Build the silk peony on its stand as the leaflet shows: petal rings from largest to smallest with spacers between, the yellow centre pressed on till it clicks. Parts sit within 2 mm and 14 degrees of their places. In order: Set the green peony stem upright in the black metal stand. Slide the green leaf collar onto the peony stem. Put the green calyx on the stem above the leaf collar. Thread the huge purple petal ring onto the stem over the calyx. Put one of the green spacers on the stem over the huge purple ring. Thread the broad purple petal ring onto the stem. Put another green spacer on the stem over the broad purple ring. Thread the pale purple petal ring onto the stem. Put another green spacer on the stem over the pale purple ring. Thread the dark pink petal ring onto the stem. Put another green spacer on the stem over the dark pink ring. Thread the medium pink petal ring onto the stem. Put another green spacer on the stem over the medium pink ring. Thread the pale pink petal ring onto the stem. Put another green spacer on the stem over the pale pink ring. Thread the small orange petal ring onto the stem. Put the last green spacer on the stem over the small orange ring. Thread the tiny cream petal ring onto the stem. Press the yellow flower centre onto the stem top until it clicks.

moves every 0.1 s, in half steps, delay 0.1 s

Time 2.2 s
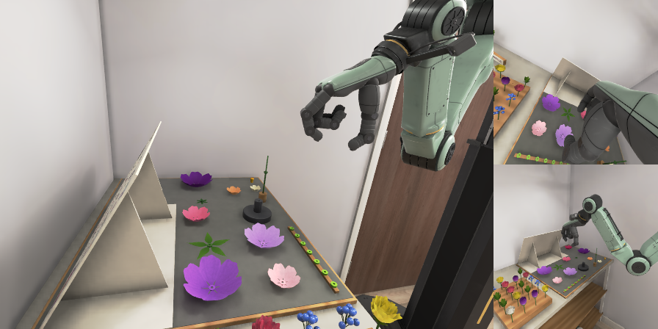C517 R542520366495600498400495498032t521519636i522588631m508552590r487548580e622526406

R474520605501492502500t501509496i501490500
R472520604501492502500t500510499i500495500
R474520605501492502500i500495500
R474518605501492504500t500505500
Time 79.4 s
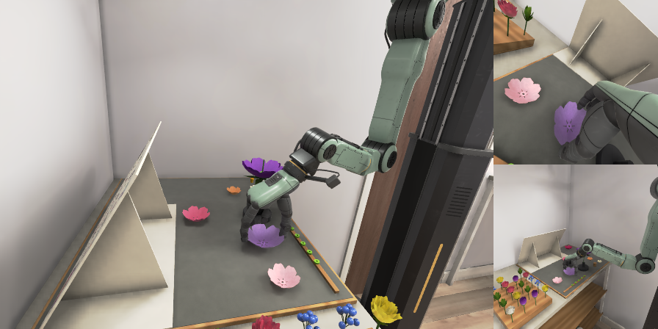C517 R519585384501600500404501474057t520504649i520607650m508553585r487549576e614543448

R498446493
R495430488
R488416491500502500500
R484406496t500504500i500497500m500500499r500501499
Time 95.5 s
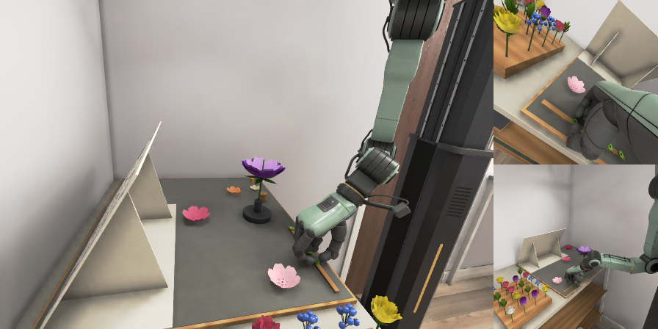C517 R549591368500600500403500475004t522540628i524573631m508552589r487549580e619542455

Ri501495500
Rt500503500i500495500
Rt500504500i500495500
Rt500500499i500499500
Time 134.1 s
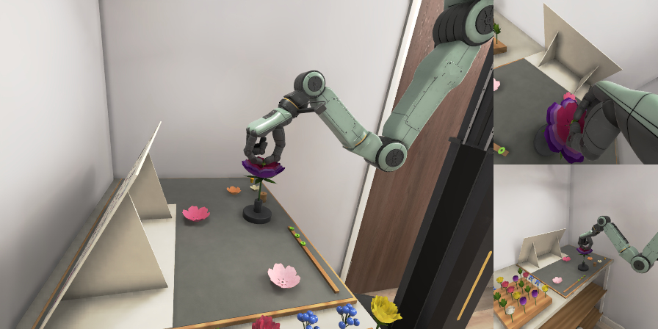C517 R516550418501600500403501474000t522540629i525566631m508552585r487549575e615539440

Rt500498500i500502500
Rt500497500i499506500m500500502r500500502
Rt500499500i499505500m500500503r500500503
Rt500501500m500500503r500500503
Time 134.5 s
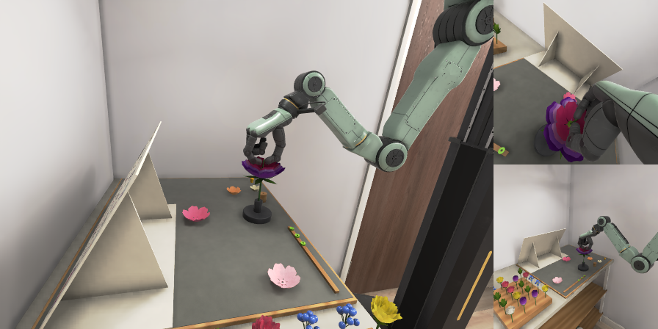C517 R516550418501600500403501474003t522539629i525569631m508552585r487549576e615539440

R500498500t500502500m500500502r500500502
R500488500m500500502
R500476500r500500501
R500464500
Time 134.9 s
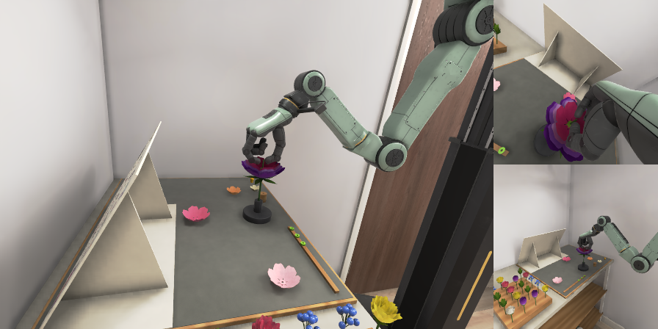C517 R516549418501600500403501474004t522540629i524572631m508552589r487549579e615539440

R500458500
R500460500
R500468500
R500482500
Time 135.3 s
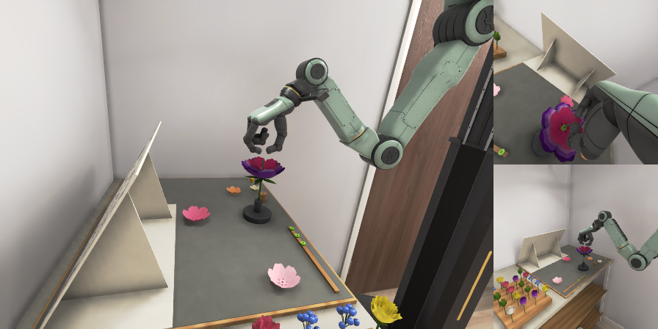C517 R516541418501600500403501474003t522540629i524572631m508552590r487549579e611537439

hold
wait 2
Rt500497505i498506507
Rt500483515i496521517
Rt499464520i495540518
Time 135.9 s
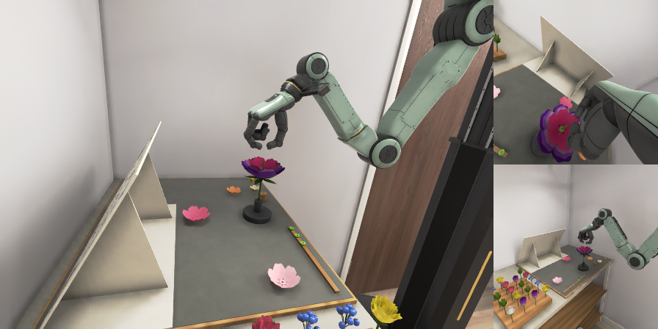C517 R516539418501600500403501474005t522539630i524574633m508552590r487549579e609536439

Rt499455513i498541510
Rt500467504i500530500
Rt498482499
Rt498492499
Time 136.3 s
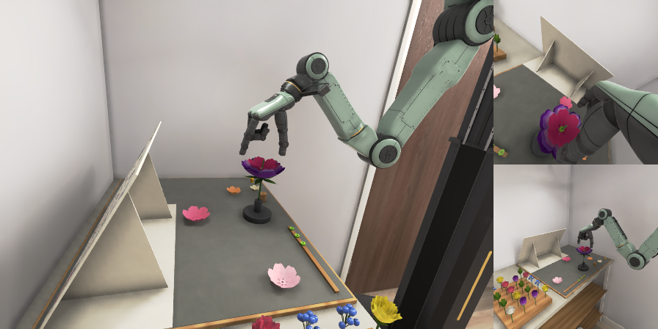C517 R516539418501600500403501474073t521495649i519621650m508552590r487549579e609536439

hold
hold
R480498497500498500500t500501500i500499500
R459498492500496500500t500504501i500496500
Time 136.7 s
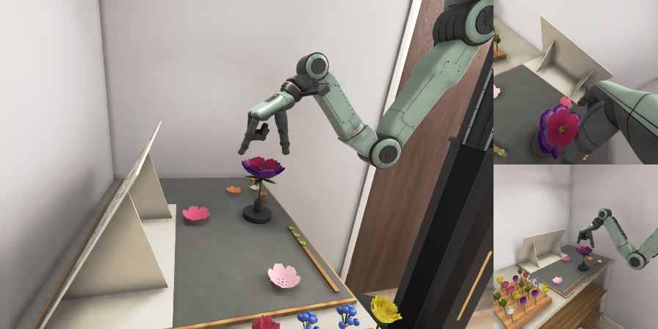C517 R516539418501600500403501474080t519487648i520620650m508552590r487549579e609536439

R438498484500494500500t500508501i500494500
R422500480500492502500t500510501i500494499
R412504480500492502500t500511500
R408510479500492502500t500509500
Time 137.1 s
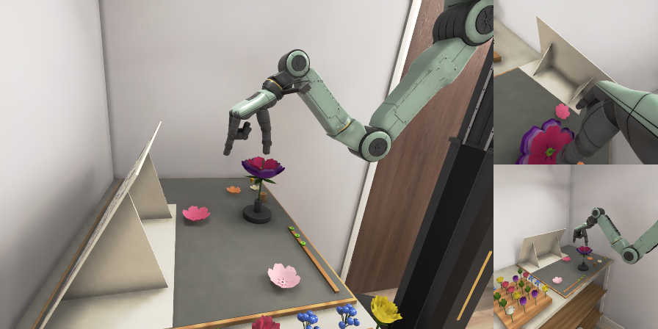C517 R501539415501600500405501469065t520497649i520609652m508552590r487549579e599531438

R415524479500490502500t500504500i500503499
R424542481500490502500t500503500i500499500
R438562482500492502500m500500499r500500499
R451578483499492504500t500501500i499500500m499500500r500499500
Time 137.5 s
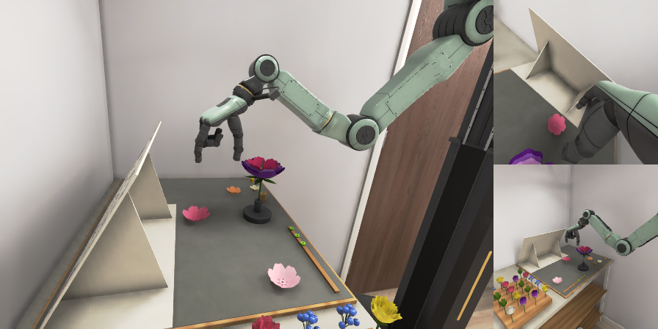C517 R483546410502600500407502462058t520504649i520610650m508552590r487549579e587523436

R458588485499492504500
R466592487499492504500t500502500i500499500m500500499r500500499
R472588489499494504500t499500500i500501500m501500500r500500501
R477580492500494502500r500500501
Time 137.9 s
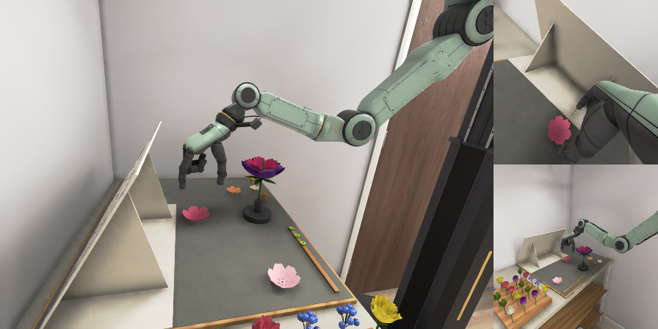C517 R474565407501600500410501457057t520505649i519609650m508552589r487548579e583520435

R484564496t500502500i500499500m500500499r500500499
R492546498m500500497r500501497
R500524500
R502508500t500498500i500501500m500500502r500500502
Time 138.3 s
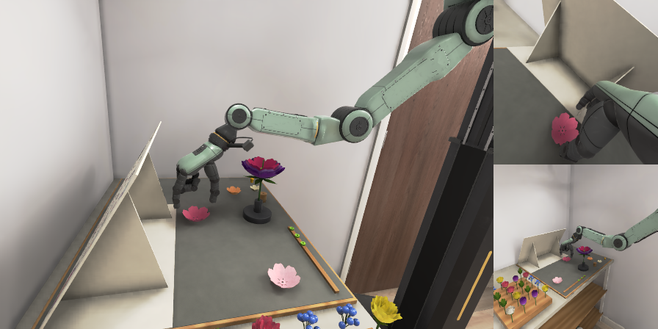C517 R471577406501600500411501455055t519507649i519608650m508552587r487549578e581517435

Rt500499500i500501500
Rt500498500i500499500
R500504500
R500520500
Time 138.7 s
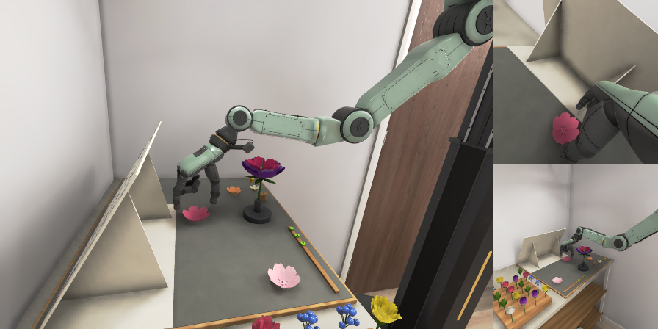C517 R471578406501600500411501455056t519505649i519608650m508552590r487548580e581518435

R500536500
R500540500
R500532500500498502500
R500518500
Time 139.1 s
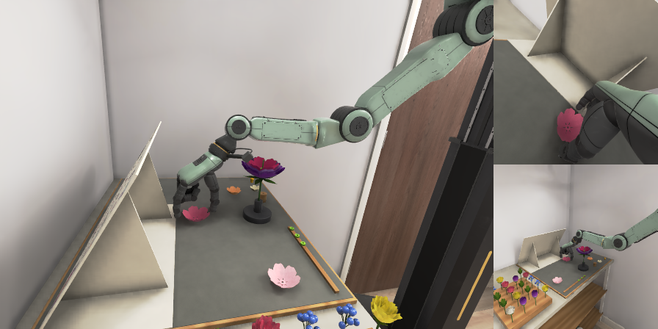C517 R471585406501600500411501455056t519505649i519608650m508552590r487548580e580517435

hold
hold
Rt500501500
Rt500505500i500497500
Rt500508500i500493500
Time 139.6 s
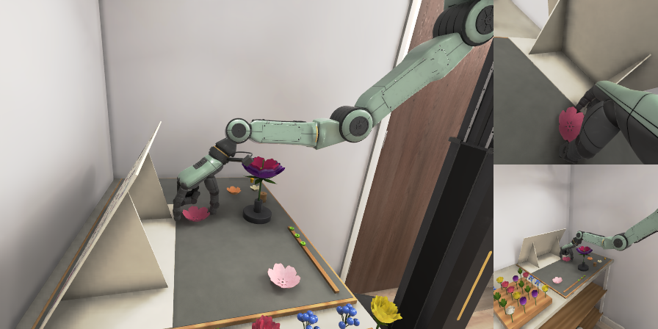C517 R471586406500600500411500454056t519505649i519608650m508552590r487548580e580517435

Rt500510500i500490500
Rt500511500i500490500
Rt500510500i500490500
Rt500499500i500500499
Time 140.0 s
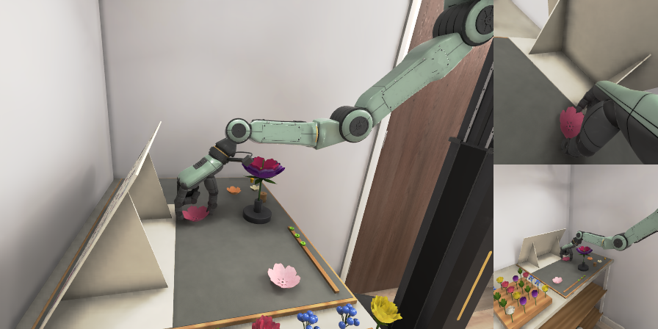C517 R471586406500600500411500454041t519515649i519598650m508552590r487548580e580517435

Rt501500500i500498500m500500498r500500498
Rm500499496r500500496
Rt500504500i500496500
R502498500i501496500m500500496r500500496
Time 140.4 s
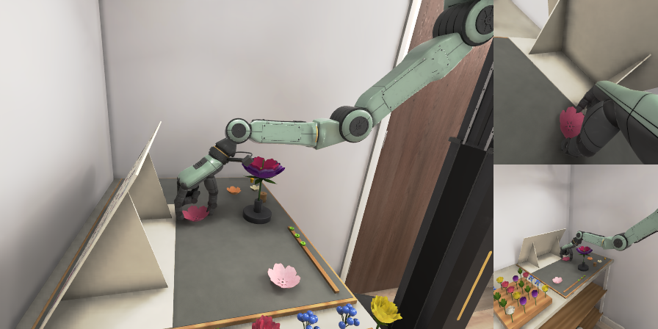C517 R471586406500600500411500454042t520514649i519598650m508552587r487549577e580517435

R500484500r500501497
R502466500m500501497
R507444504500502500500
R515428506500506498500r500500499
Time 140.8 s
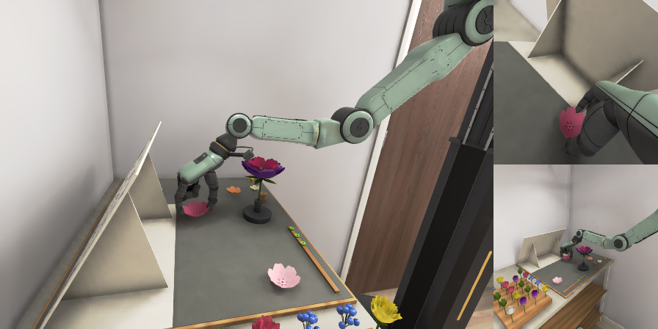C517 R472581406500600500411500454041t519515649i520597650m508553583r487549574e581518435

R522414510500508498500
R530408514500508500500
R533404517500508500500
R537406518500510498500
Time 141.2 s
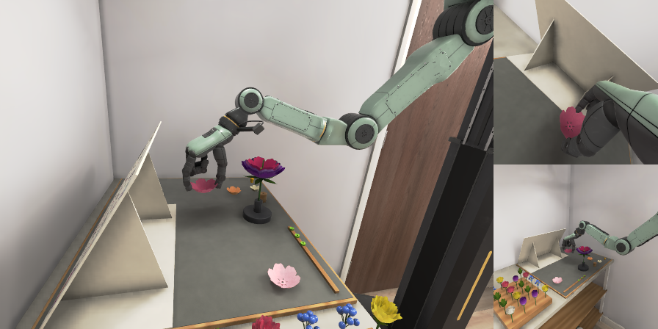C517 R477562409499600500409499460041t519515649i520597650m508553583r487549573e586522436

R541410517500510498500
R548420516501510496500
R562436518501510496500
R575452521500508498500
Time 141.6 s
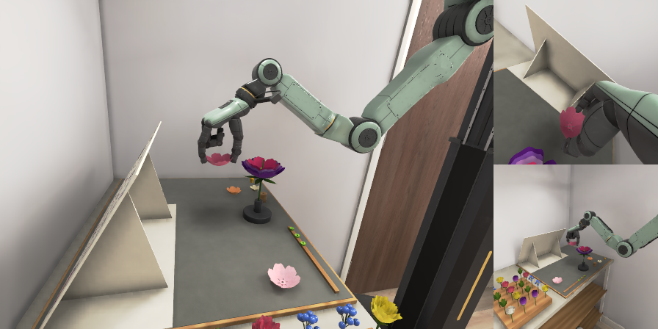C517 R487543413499600500406499467041t519515649i520597650m508553583r487549573e590525436

R581468520500508498500
R580480520500508498500
R564490516501506496500
R547494512501504496500
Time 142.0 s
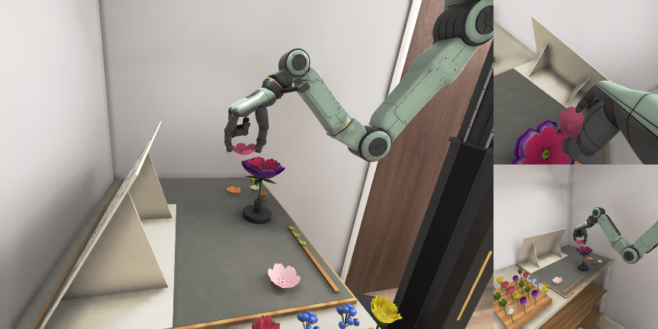C517 R504537417499600500404499473041t519515649i520597650m508553583r487549573e599531438

R524498504
R506500501500502498500
R500500500
hold
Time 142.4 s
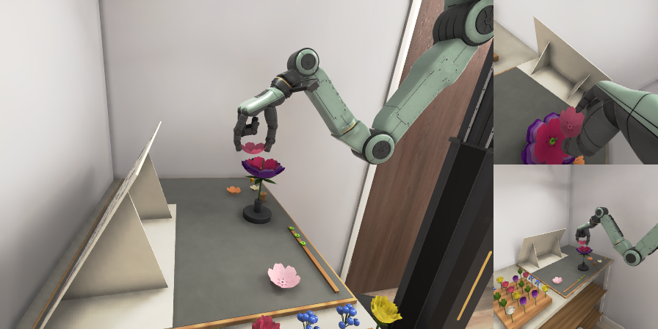C517 R508537418500600500403500475041t519515649i520597650m508553583r487549573e603533438

R504500499
R521502499497500512500
R540506498495500521500
R546506497496500516500
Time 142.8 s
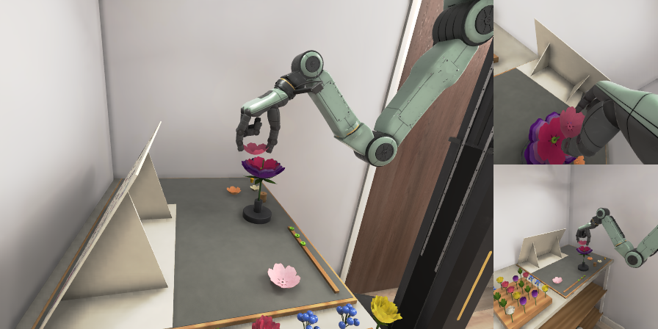C517 R511537418495600499403494475041t519515649i520597650m508553583r487549573e606535438

R538504497
R517506496
R502508499
R498506500
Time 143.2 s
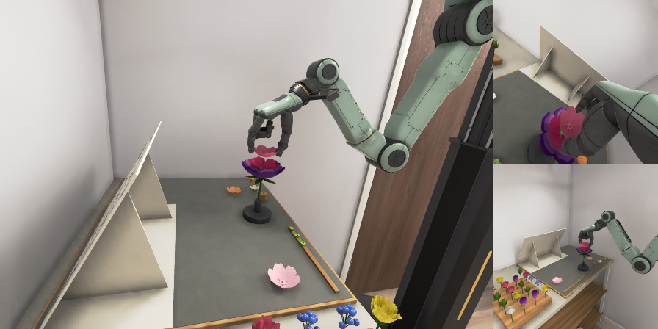C517 R517538417490599498404489475041t519515649i520597650m508553583r487549573e616539439

R500506502
R502506500
R500506500
R498506501
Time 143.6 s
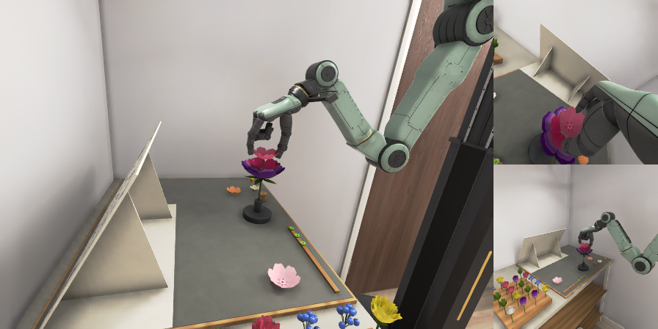C517 R517539417490599498404490475041t519515649i520597650m508553583r487549573e617539439

R496508501
R498508501t501504500
R500508500
R502506500500500502500
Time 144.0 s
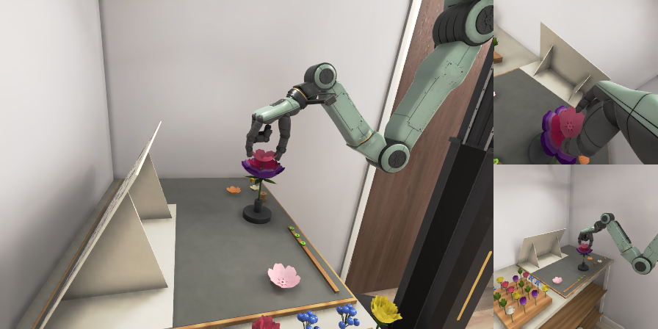C517 R516541417490599498404490475041t520515649i520597650m508553583r487549573e617539440

hold
R500500500
hold
R500502500
R501508502
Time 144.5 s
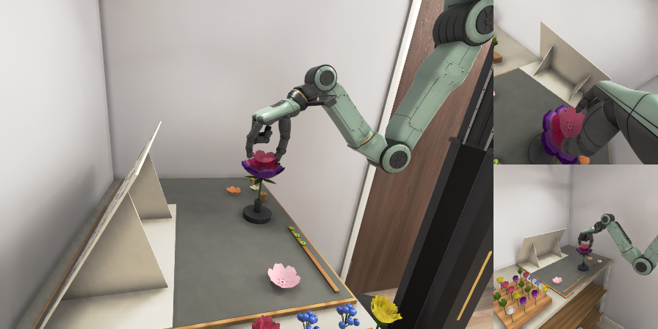C517 R516542417489599498404489475041t520515649i520598650m508553583r487549573e618540440

R501514504t501503500i500497500
R501512504t500501500i500499500
Rt500499500i500501500
hold
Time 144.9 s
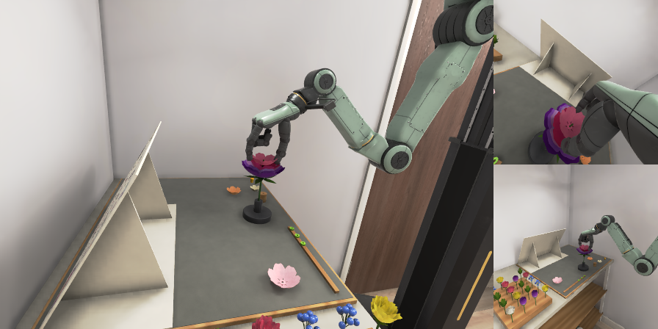C517 R517544418489599498404489475042t520515649i520598650m508553583r487549573e620540440

Rt500499500i500501500
Rt500499500i500501500
Rt500496500i500503500
Rt500496500i500504500
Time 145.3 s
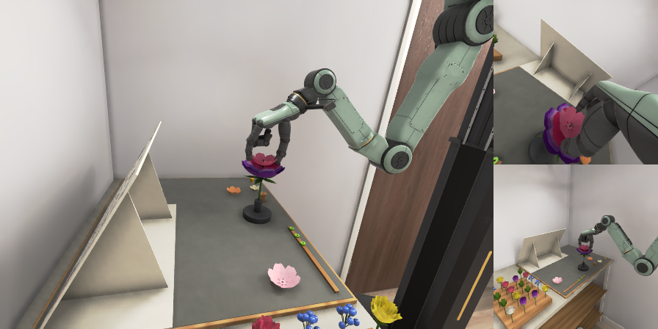C517 R517544418489599498404489475044t520514649i520599650m508553583r487549573e620540440

Rt500496500m500500503r500500503
Rm500500504r500499504
R500498500t500499500m500500505r500499504
R500490500r500499503
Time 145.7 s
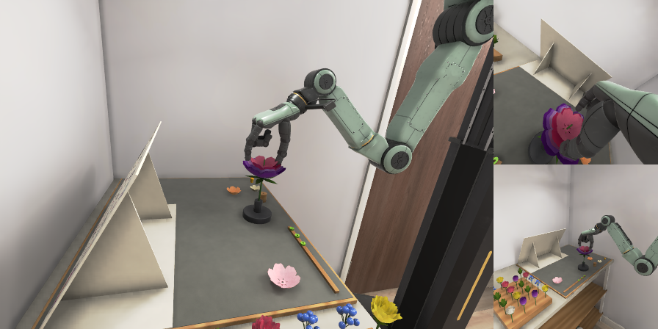C517 R517544418489599498404489475049t520509649i520603650m508553586r487549576e620540440

R500480500500500498500m500500503r500500503
R496476499503500488500
R496478499505500479500
R496486499504500483500
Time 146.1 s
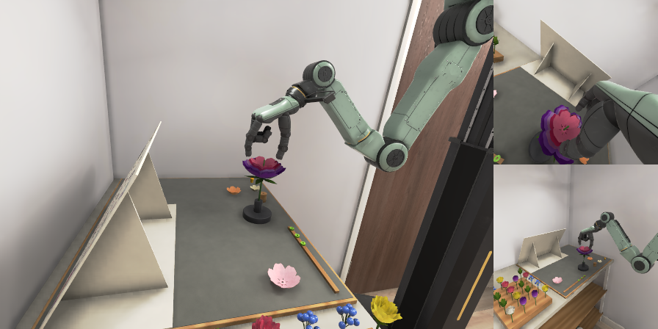C517 R517540418495600499403495475049t520509649i520603650m508552589r487548579e616539439

hold
hold
hold
hold
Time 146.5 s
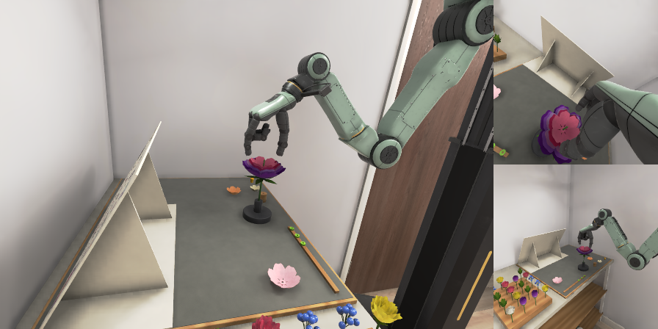C517 R517539418501600500403501475049t520509649i520603650m508553589r487548580e610536438

Rt500499500i500501500
Rt500497500i500504500
R500498500t499490500i499511500
Rt500484500i500517499
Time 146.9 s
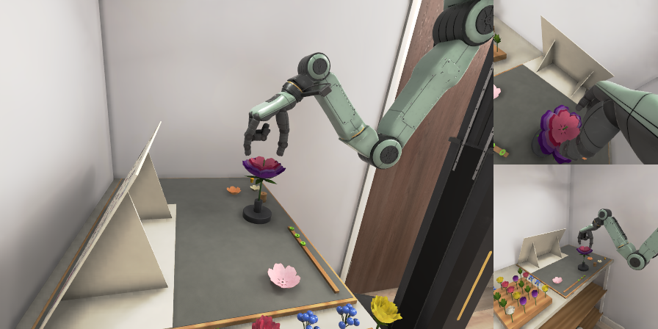C517 R516539418501600500403501475052t520508649i520606650m508553589r487548580e610536438

Rt500482498i500517498
Rt500487498
hold
hold
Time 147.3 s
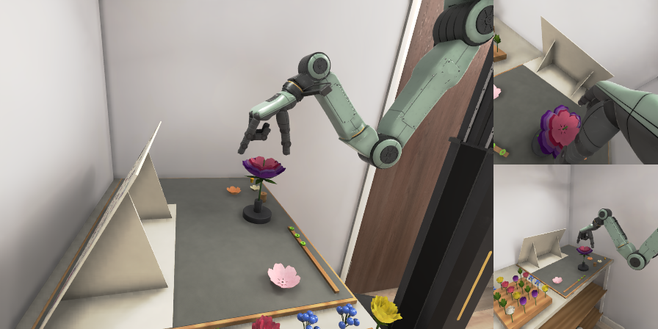C517 R517539418500600500403501475082t519488648i519625648m508553589r487548580e610536438

hold
R509502482500498500500t500506501i500499500
R520506462t500510501i500495501
R534514440500498500500t500512501i500493501
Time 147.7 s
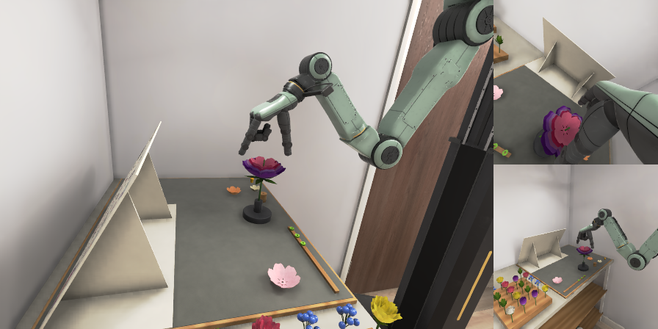C517 R518539415501600500403501474079t519490648i519624649m508553589r487548580e610537438

R543524426t500511500i500491501
R550540426t500510500i500490501
R552552431t500511500i500489500
R554564439t500510497i500489500
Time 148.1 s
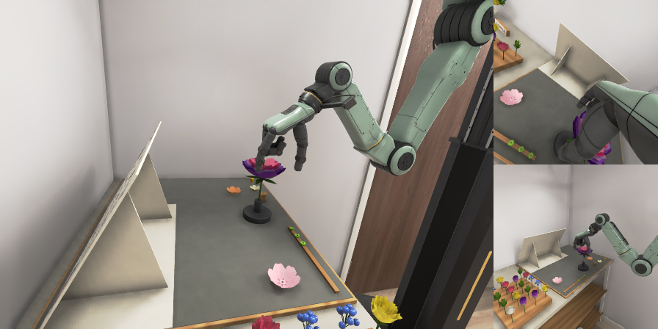C517 R527546400501600501404501473059t519504649i519612650m508553589r487548580e618539434

R552574447t500511491i500489496
R548584456t502511483i500490490
R544588464t502509483i501490486
R538588472t502506489i502491485
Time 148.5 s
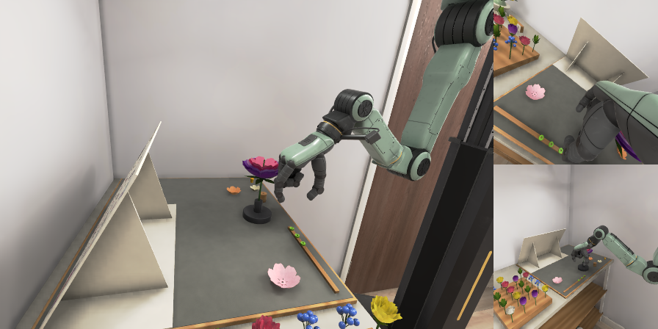C517 R539563389501600501404501474036t521520636i520596643m508553589r487548580e633543435

R530582479498502501500t501507495i503491490
R517566488t500509499i502491495
R510548494t500510500i501490499
R502524499t500506500i500495500
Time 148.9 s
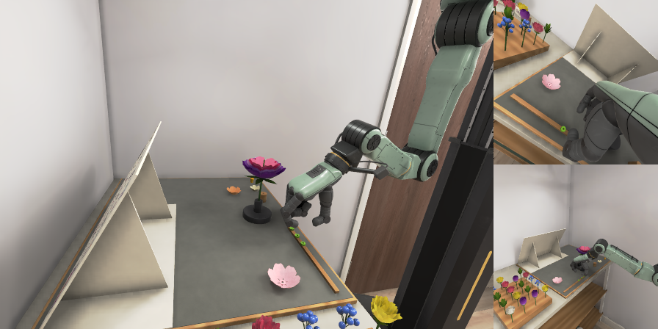C517 R544579385500600500403500474021t522529629i523585631m508553589r487548580e643544439

Ri500495500
R500500502t500504500i500496500
Rt500496499i500497499m500500499r500500499
Rt500497500i500499500m499500500r500500501
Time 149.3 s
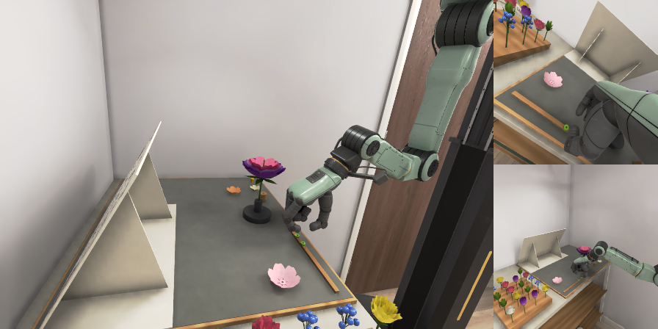C517 R544581385500600500403500474012t522535629i523578631m508553589r487548580e644545440

Rt500500499i500499500r500500501
Rt500503500m500500501
Rt500505500
Rt500501500i500498499m500500499r500500499
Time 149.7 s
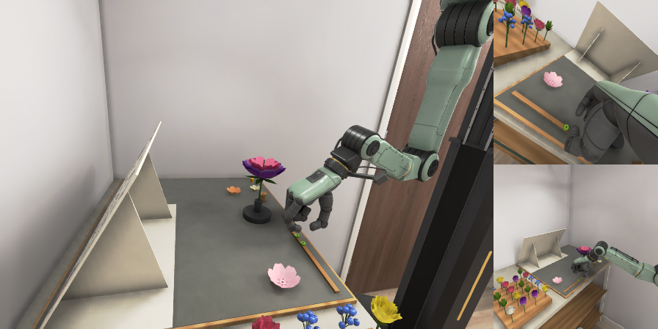C517 R544581385500600500403500474012t522534628i523577631m508552589r487548580e644545440

R500510500t500501500i500499500m500501500
R500524500i500499500m500500499
R500532500t500499500m500500501
R500536500t500501500i500501500
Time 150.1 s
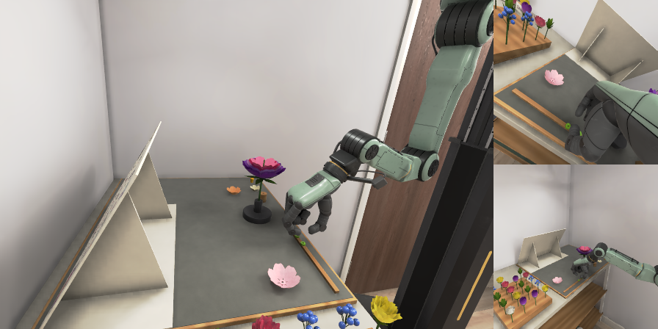C517 R544584385500600500403500474010t522536628i523576631m508553589r487548579e644545440

R500532500i500501500
R500526500i500500499
R500514500i500499500
hold
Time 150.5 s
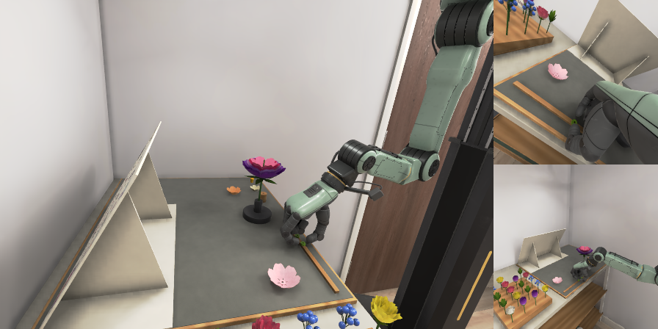C517 R544591385500600500403500474009t522536628i524576630m508552590r487548579e645545441

hold
Rt500502500i500498500
Rt500504500i501495500
hold
Rt500503500i501495500
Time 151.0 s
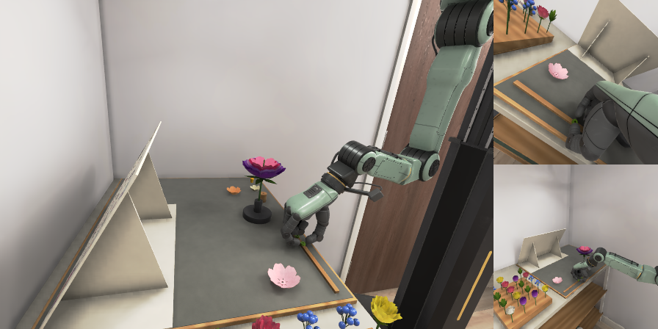C517 R544591385500600500403500474005t522539629i524573631m508552590r487548579e645545441

Ri500495500
Ri500495500
Rt500503500i500495500
Rt500504500i501495500
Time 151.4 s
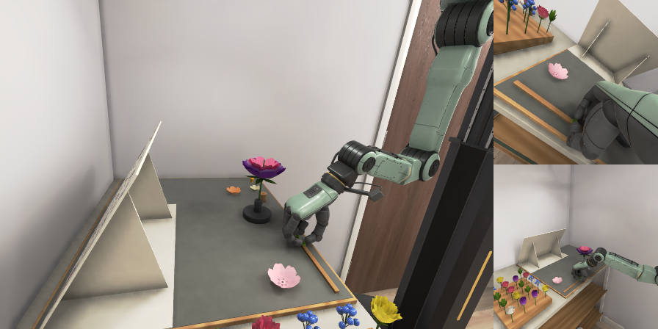C517 R544591385500600500403500474000t522541629i524567631m508552590r487548579e645545441

Rt500500499i500499499
Rt500501499i500498498m500500498r500500498
Rm500500497r500500497
Rt500503499m500500496
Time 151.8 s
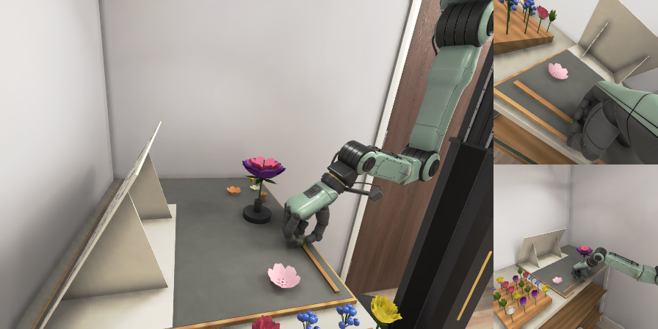C517 R544591385500600500403500474000t522541629i525567631m508553589r487548578e645545441

R500498500r500500498
R500496500
R500492500
R500478500
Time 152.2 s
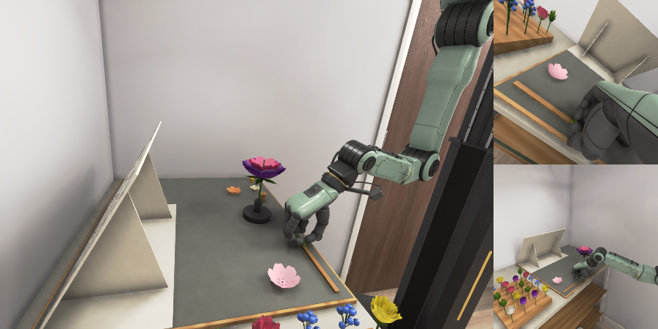C517 R544590385500600500403500474000t522541629i525567631m508553586r487548576e645545441

R498460501
R492438506
R487420511
R480408515500498498500
